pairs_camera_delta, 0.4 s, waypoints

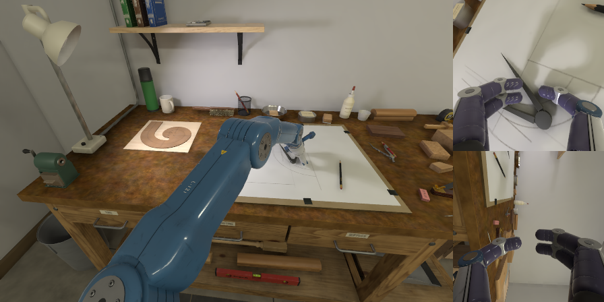R 582 184 420, 12 -60 79, -18 -80 -58, 20, tips 0 -19 130, 12 18 131, -12 18 130. L 317 14 894, 43 32 84, 33 81 -48, 23, tips 0 24 132, 12 -16 131, -12 -16 130. Camera 1462, -2 -81 -58

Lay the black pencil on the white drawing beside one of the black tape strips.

R: position x=+0 y=+0 z=+0 grip=+1 thumb thumb_x=+0 thumb_y=+0 thumb_z=+0 index index_x=+0 index_y=+0 index_z=+0 middle middle_x=+0 middle_y=+0 middle_z=+0 | L: position x=+37 y=+14 z=-100 rotation rx=-5.5 ry=-1.9 rz=-2.4 grip=-6 thumb thumb_x=+0 thumb_y=-6 thumb_z=-3 index index_x=+0 index_y=+0 index_z=-1 middle middle_x=+0 middle_y=+0 middle_z=+0
